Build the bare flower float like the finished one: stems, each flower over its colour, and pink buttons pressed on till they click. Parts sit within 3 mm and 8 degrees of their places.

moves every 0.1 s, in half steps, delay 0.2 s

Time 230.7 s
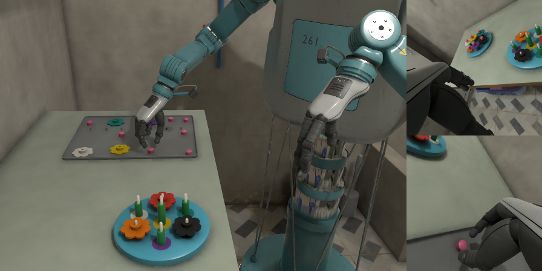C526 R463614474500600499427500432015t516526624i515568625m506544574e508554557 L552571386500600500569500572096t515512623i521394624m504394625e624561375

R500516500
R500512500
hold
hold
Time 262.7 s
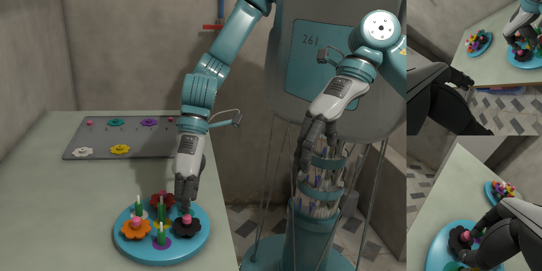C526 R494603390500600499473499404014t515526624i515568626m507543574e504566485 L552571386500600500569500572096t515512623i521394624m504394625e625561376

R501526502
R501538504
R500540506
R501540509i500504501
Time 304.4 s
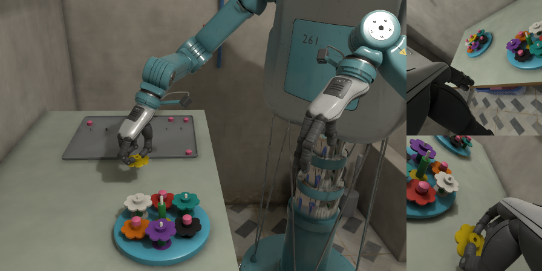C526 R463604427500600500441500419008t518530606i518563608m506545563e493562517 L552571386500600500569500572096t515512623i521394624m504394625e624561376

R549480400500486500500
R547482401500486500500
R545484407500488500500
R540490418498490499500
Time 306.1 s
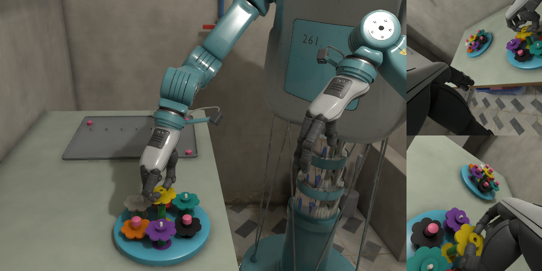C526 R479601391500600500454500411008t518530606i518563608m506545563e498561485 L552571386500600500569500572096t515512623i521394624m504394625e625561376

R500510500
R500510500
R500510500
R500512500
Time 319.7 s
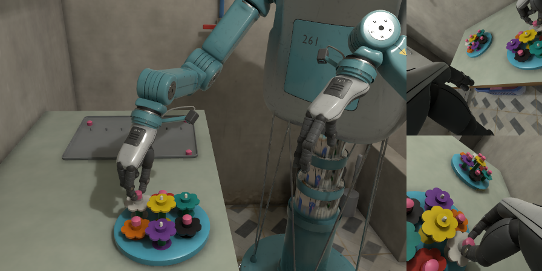C526 R467603397500600500454500411004t515534624i516562625m506545563e499563487 L552571386500600500569500572096t515512623i521394624m504394625e624561375

Rt501509497i501491497
Rt500503499i500497499
Rt500499500i500501500
Rt500499500i500501500
Rt500498500i500502500
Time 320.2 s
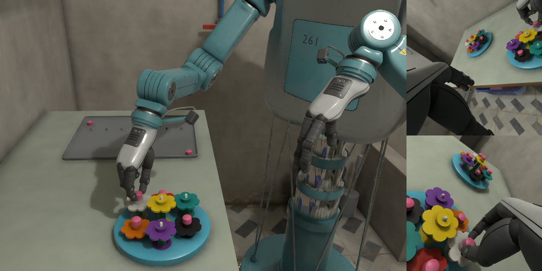C526 R467603397500600500454500411005t515533624i515562625m506545563e499563487 L552571386500600500569500572096t515512623i521394624m504394625e624561375

Rt500498500i500502500
Rt500496500i500504500
Rt500496500i500502500m500500502
Rt500496500i500502500m500499507
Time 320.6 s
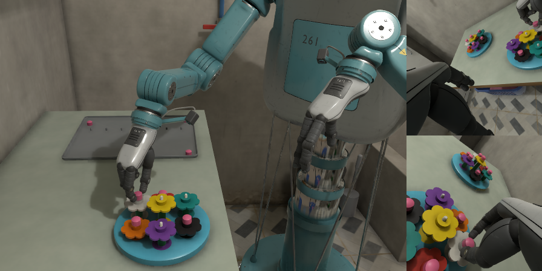C526 R467603397500600500454500411010t515530624i515565625m506545563e499563487 L552571386500600500569500572096t515512623i521394624m504394625e624561375

Rm500498508
Rm500498505
R500490500m500499504
R501480502m500500502
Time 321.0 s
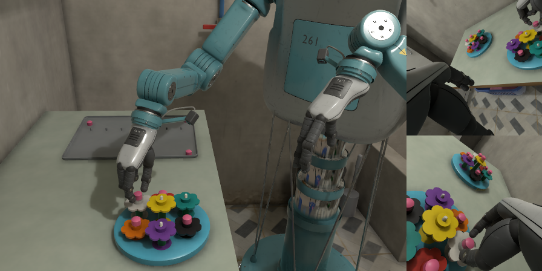C526 R467603397500600500454500411013t515527624i515568625m506543570e499563487 L552571386500600500569500572096t515512623i521394624m504394625e624561375

R502478507m500500502
R505482512m500501502
R508490521
R510496528
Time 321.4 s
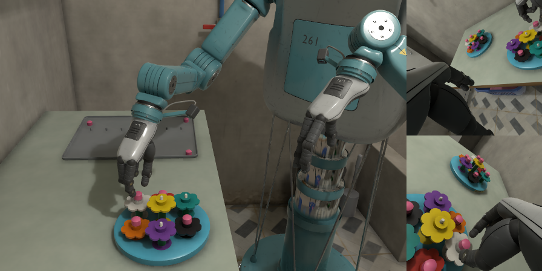C526 R467599398500600500454500411013t515527624i515568625m507542572e499562488 L552571386500600500569500572096t515512623i521394624m504394625e624561375

R508500521m500501501
hold
hold
hold
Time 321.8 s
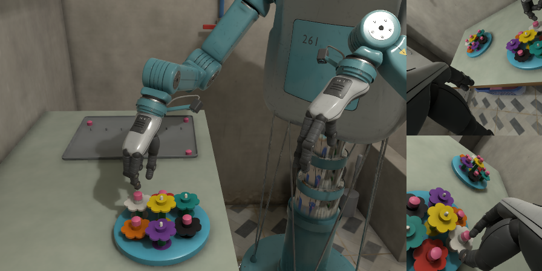C526 R469599403500600500454500411014t515526624i515568625m507543574e499564493 L552571386500600500569500572096t515512623i521394624m504394625e624561375

R499504498
R499508498
R501516498
R502522501
R503532503
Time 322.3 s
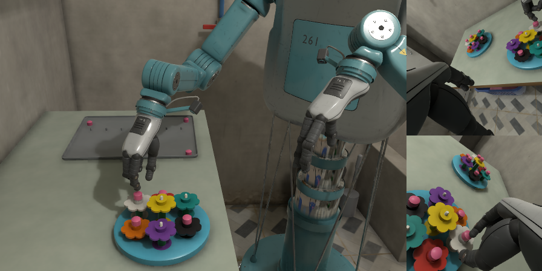C526 R469600402500600500454500411014t515526624i515568625m507544574e499564492 L552571386500600500569500572096t515512623i521394624m504394625e624561375

R505542506
R504544507i499503501
R503536509i499505502
R503514509i499507503
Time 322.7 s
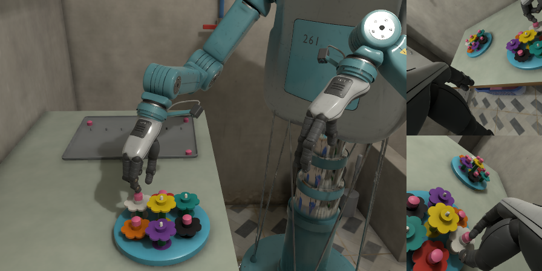C526 R469601401498600497454496411012t515526624i516564624m507544574e500565493 L552571386500600500569500572096t515512623i521394624m504394625e625561376

R500492506i499507503
R499490504i499506502
Rt500499500
R500496500i500499499
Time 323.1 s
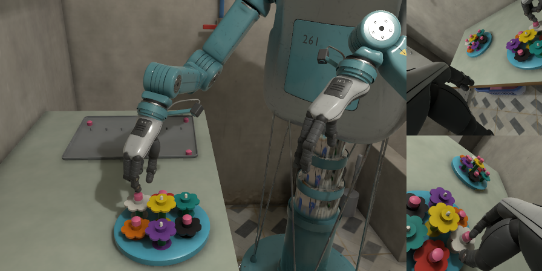C526 R469600402500600499454499411014t515526624i515568626m507544574e499565493 L552571386500600500569500572096t515512623i521394624m504394625e624561375

Ri500497499
hold
Ri500499500
R501498509
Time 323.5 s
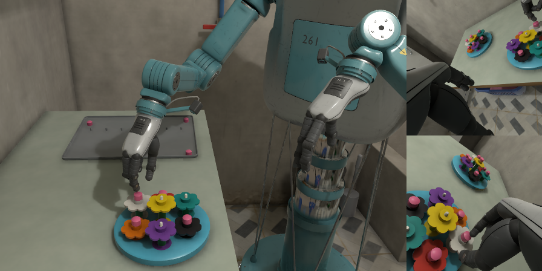C526 R469599402500600500454500411015t515526624i515568626m507544574e499564492 L552571386500600500569500572096t515512623i521394624m504394625e624561375

R504492526
R507492552
R511496581500498500500
R512500598500496500500
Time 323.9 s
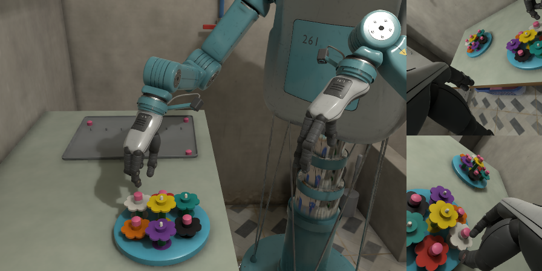C526 R470598408500600500454500411015t515526624i515568626m507544574e498565498 L552571386500600500569500572096t515512623i521394624m504394625e624561375

R514502605501494498500
R516506605501494498500
R515508607500494500500
R513508607
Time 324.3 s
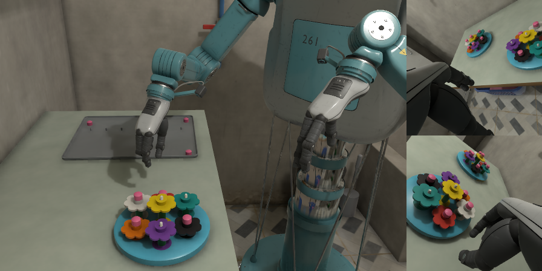C526 R472598426500600500457500410015t515526624i515568626m507544574e499567514 L552571386500600500569500572096t515512623i521394624m504394625e624561375

R514510605502496499500
R514512605502494499500
R513512607501494498500
R513510607501496498500
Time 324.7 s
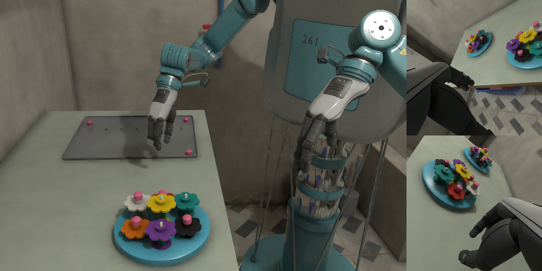C526 R475600449500600500460500409015t515526624i515568626m507544574e501563538 L552571386500600500569500572096t515512623i521394624m504394625e624561375

R514512605500496500500
R514514605500494500500
R516514605502494499500
R516514605502494499500
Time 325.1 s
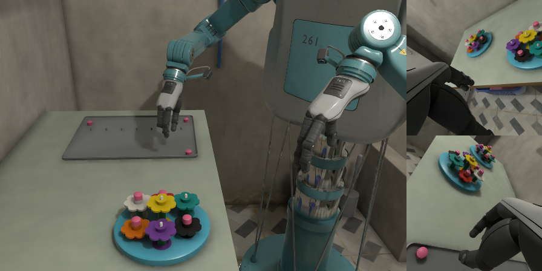C526 R478602472500600499463499407015t515526624i515568626m507544574e506549561 L552571386500600500569500572096t515512623i521394624m504394625e624561375

R515516607e560440556
R513518608502496501500e580464545
R515518609502494501500e596484535
R515518607502494501500e599496524
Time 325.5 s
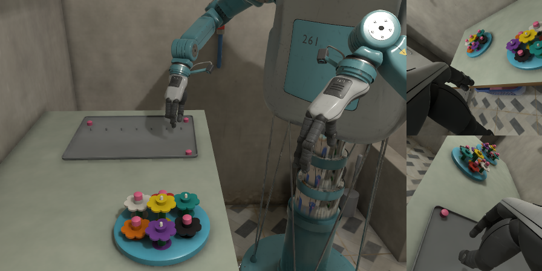C526 R481605497500600499467499406015t515526624i515568626m507544574e521531578 L552571386500600500569500572096t515512623i521394624m504394625e625561376

R513520607502494499500e599512511
R513520600e592524499
R512522590500496500500e580528491
R512520571e562532483
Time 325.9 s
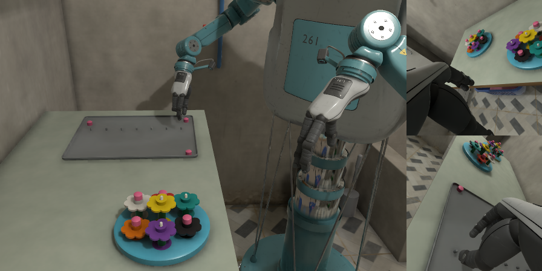C526 R484609517500600500470500405015t515526624i515568626m507544574e537531582 L552571386500600500569500572096t515512623i521394624m504394625e625561376

R508520549e543532482
R504516526e522528484
hold
R499502502
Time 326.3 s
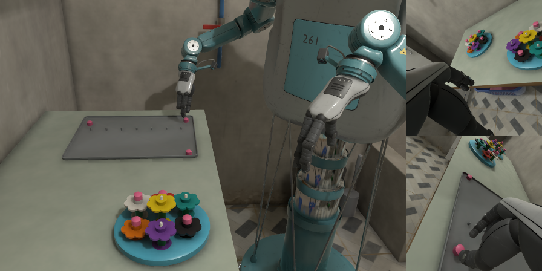C526 R486613531500600499471499404015t515526624i515568626m507544574e552539578 L552571386500600500569500572096t515512623i521394624m504394625e625561376

hold
R500500500
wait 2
R500508500e504510495
R502516501e506522487
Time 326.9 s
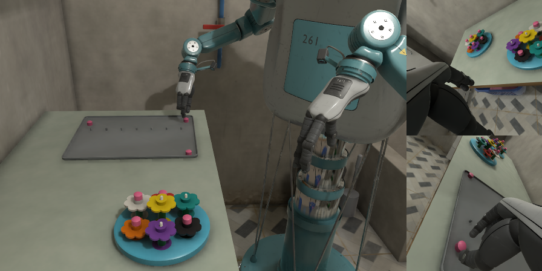C526 R486613531500600500471500404015t515526624i515568626m507544574e552540578 L552571386500600500569500572096t515512623i521394624m504394625e625561376

R502522499e507524485
R502522499e505524485
R500516500
R500510500
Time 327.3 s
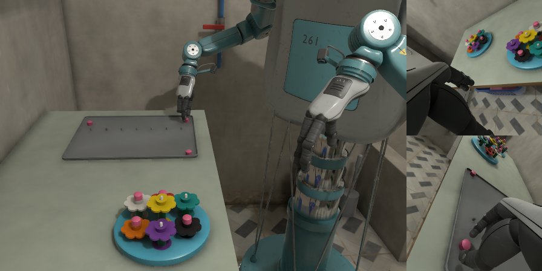C526 R487617531500600500472500404015t515526624i515568626m507544574e553544575 L552571386500600500569500572096t515512623i521394624m504394625e624561376

R500506500
hold
hold
Rt500502501i500496500
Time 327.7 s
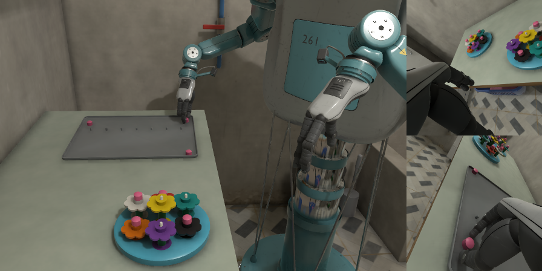C526 R487619531500600500471500404015t515526624i515568626m507544574e553545574 L552571386500600500569500572096t515512623i521394624m504394625e624561376

Rt500504501i500494500
Ri501493500
Rt500506500i501492500
Rt500507499i501492499
Rt500506499i501491499
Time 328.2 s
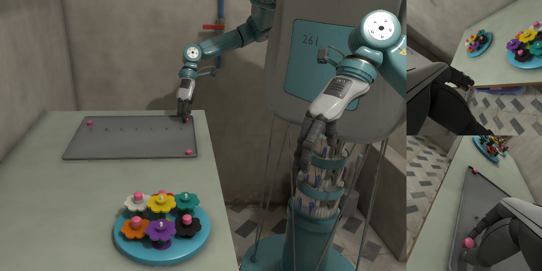C526 R486618531500600500471500404009t515530625i515564626m507544574e553545574 L552571386500600500569500572096t515512623i521394624m504394625e624561376

Rt501503499i501494499
Rt501507498i502490497m500500498
Rt501512496i502485495m500500497
Rt501514495i502484494m500500497
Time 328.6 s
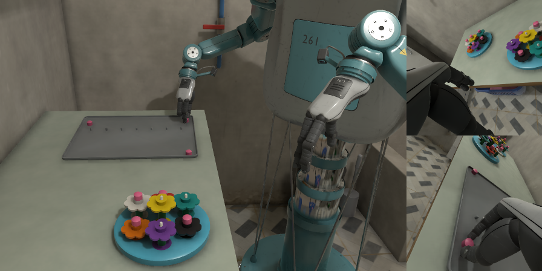C526 R486618531500600500471500404005t515532625i516561626m507544574e553545574 L552571386500600500569500572096t515512623i521394624m504394625e624561376

R500500500i502485495m500500497
R500492494m500500497
R501482484t501514496m500500497
R501474454
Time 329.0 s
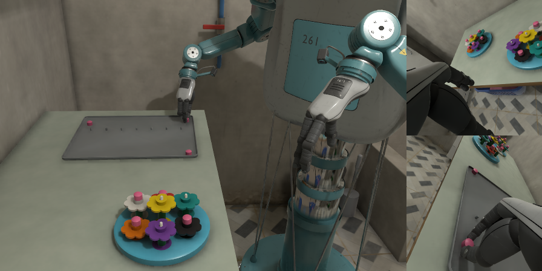C526 R487618531500600500471500404004t515532624i516559626m507544570e553545574 L552571386500600500569500572096t515512623i521394624m504394625e624561376

R502472425500498500500m500500497
R503474403
R503476394
R504478390498498499500t502514496i502486495m500500497
